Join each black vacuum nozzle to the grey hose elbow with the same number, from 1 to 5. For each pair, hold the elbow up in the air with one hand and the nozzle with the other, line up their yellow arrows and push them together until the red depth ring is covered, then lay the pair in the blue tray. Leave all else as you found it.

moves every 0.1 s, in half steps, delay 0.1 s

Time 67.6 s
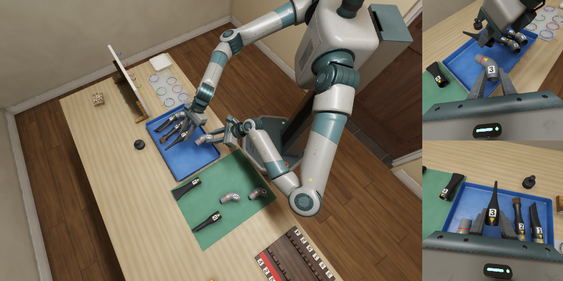C565 R461725363456579457437507578036e526669469 L494725364429569513518499598036e580681279

R497490515 L460474619502492501500
R511492515499498502500 L464480577
R515494513 L471488533
R515496511 L478494504
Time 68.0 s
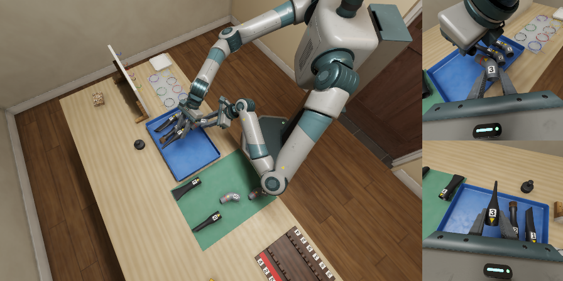C565 R458723365458578453433508574036e526668473 L487722384429569511514499599036e564699300

L486498492
R506498505 L490498493
hold
hold
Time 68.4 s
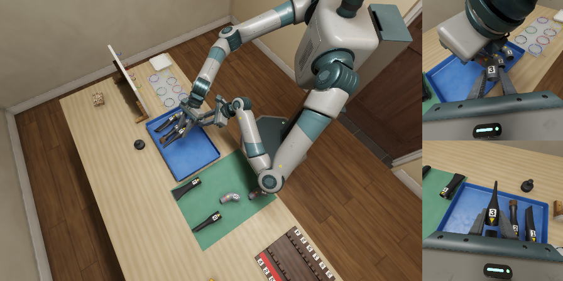C565 R460723366457578453433508574036e525669475 L484721383429569511514498599036e562699301

hold
hold
R505498504502500501500 L501496498498498499500
R507498507 L500496497497498498500
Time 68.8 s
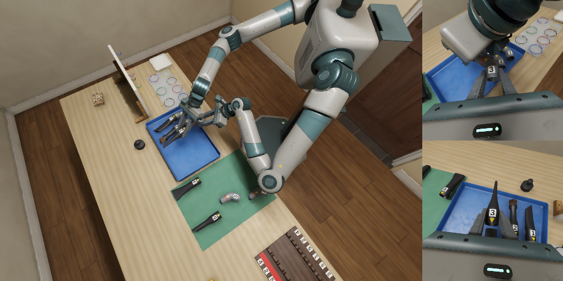C565 R460723367458578453433508574036e525669475 L484721383429569511514498599036e562699301

R510498510503502502500 L496496495
R511498513 L495498494
R513498512 L491498491
R515496513500500500500 L488498489e505496494
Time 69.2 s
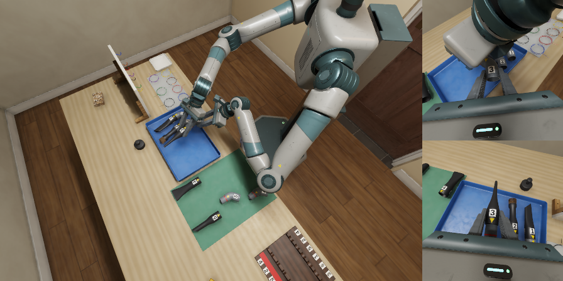C565 R461723368456578455434506575036e525669476 L483721382429570510513499599036e561698301

R518496516 L487498488e506496492
R518496516 L487498488
R520496517 L485500484
R518496516 L486498485
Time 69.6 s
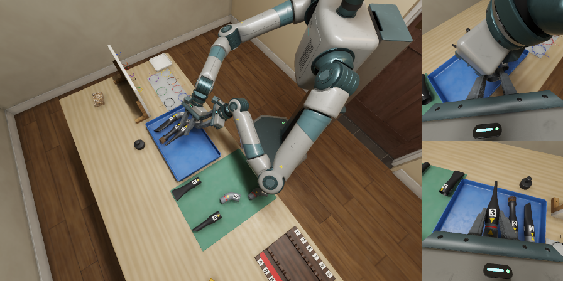C565 R462723370456577455434506575036e525669478 L481721381430570511514499599036e562697300

R519498514 L483500483
R522496514 L481500482
R524498515 L480500480
R521496515 L480498480
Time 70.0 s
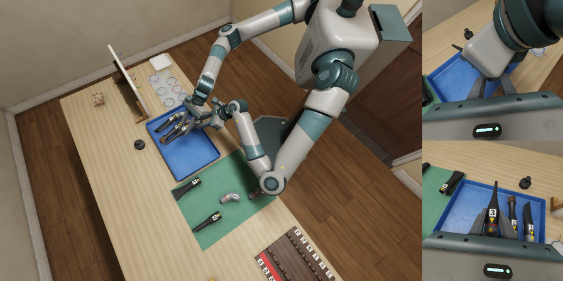C565 R463723370455577454434506575036e525670480 L481721380430571512516498599036e562696298

R518498513
hold
R514498505 L489498487
R509498501 L493498493
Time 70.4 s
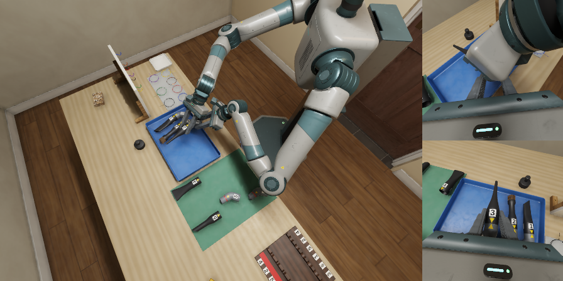C565 R464723371455577455434506575036e525670481 L480721380430571513516498599036e562696298

R506498499 L496498495
R501498498 L498498499
L500496500
L502496501
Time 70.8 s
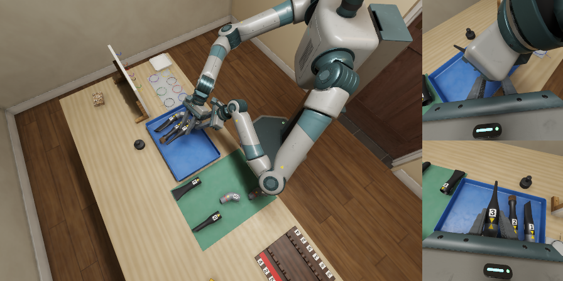C565 R464723370456578454433506574036e525670480 L480721380430571511514499599036e562696299

hold
hold
L502498501499500502518
hold
hold
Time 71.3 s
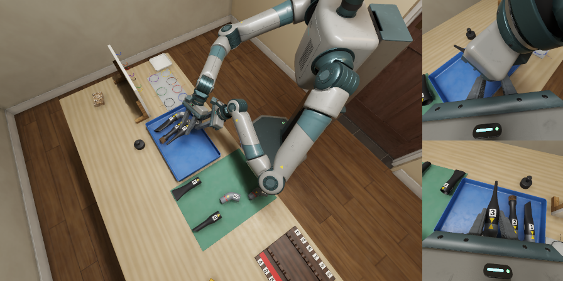C565 R463723370457578454433506574036e525670480 L480721380430571510513499599041e562696299

L503498502
R494498501 L516492502
R482498504 L538486498501500496500
R472520504499496504500 L556480484500498493500
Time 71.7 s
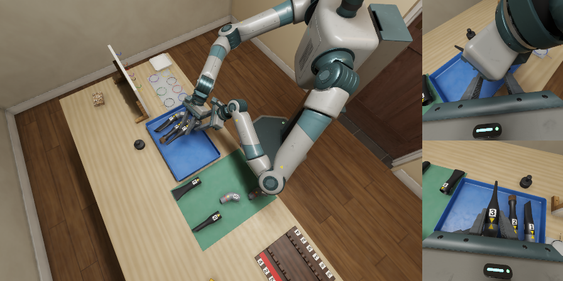C565 R463723370457578455434506575036e525669479 L480721380430570510513499599054e562696299

R471556506503488510500 L562476459500492493500
R478592506503486512500 L545482424499482494500
R488612506 L515492390500470497500e547462442
R496604505501494506500 L492506364500462497497e552458441
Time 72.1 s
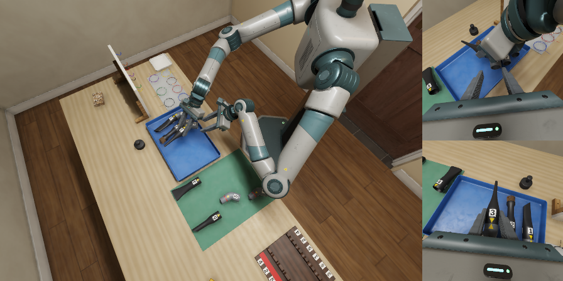C565 R459730371456577454430503571036e526672478 L489718374432572508510498600054e565693294

R500578503 L480512350500456497500
R502544501 L478514343499456494500
R504518501499500502500 L478514343500456493500
R503506502 L475514344500456493500
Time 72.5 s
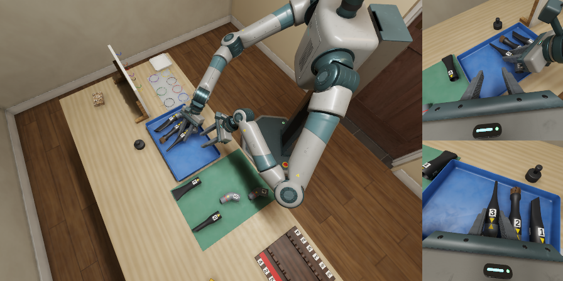C565 R458744371456576453428501570036e530679476 L487720352433574493488498599054e573685284

L475514344500456493500
L475514346500456493500e522460474
L476514352500458493500
L480520374500464493500
